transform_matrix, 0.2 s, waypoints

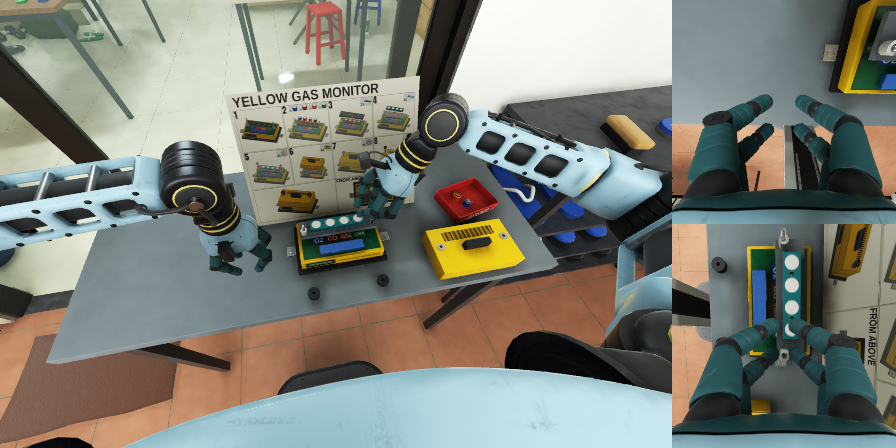R 433 -142 120, 0 45 -89, 100 0 0, 9, tips 19 -13 131, 19 12 131, -19 13 131, -19 -13 131. L 366 111 107, 0 0 -100, 0 -100 0, 23, tips 19 19 131, 19 -19 131, -19 -19 131, -19 20 131. Base. Head -11 56. Camera 123 -14 551, 55 -11 -83, -19 -98 0
right matrix: 0.002 1.000 0.000 0.433 0.893 -0.001 0.451 -0.142 0.451 -0.001 -0.893 0.120; gripper: 0.009; thumb: 0.019 -0.013 0.131; index: 0.019 0.012 0.131; middle: -0.019 0.013 0.131; ring: -0.019 -0.013 0.131
left matrix: 1.000 -0.001 0.001 0.366 -0.001 -1.000 -0.002 0.111 0.001 0.002 -1.000 0.107; gripper: 0.023; thumb: 0.019 0.019 0.131; index: 0.019 -0.019 0.131; middle: -0.019 -0.019 0.131; ring: -0.019 0.020 0.131
base: 0.000 0.000 0.000
head: -0.191 0.978

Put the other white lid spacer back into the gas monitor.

right matrix: 0.002 1.000 0.001 0.433 0.893 -0.002 0.451 -0.142 0.451 0.000 -0.893 0.120; index: 0.019 0.013 0.131; middle: -0.019 0.009 0.130; ring: -0.019 -0.009 0.129
left matrix: 1.000 -0.002 0.001 0.366 -0.002 -1.000 -0.001 0.111 0.001 0.001 -1.000 0.107
